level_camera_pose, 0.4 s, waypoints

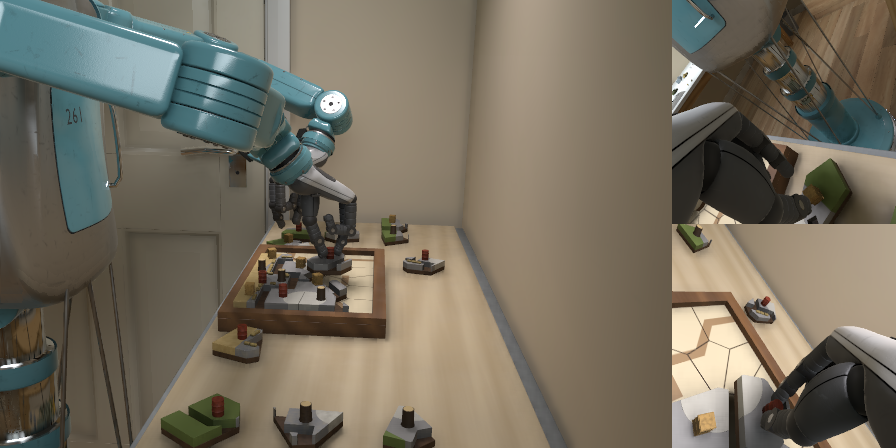R -4 289 1006, 4 100 3, 94 -4 34, 0, tips 15 36 125, 16 60 126, 7 44 70. L -83 304 1249, 0 100 0, 66 1 75, 11, tips 15 -28 125, 15 -65 126, 6 -44 74. Base. Camera 377, 0 24 97, 100 -2 0
R499572502504600503594496534000t500500500i500500500m500500500 L479576562500600500566501575011t500500500i500500500m500500500 B500500500

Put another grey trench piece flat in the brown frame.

R499572501504600503594496534000t501504498i501496499 L479577562500600500566500575011i500501500
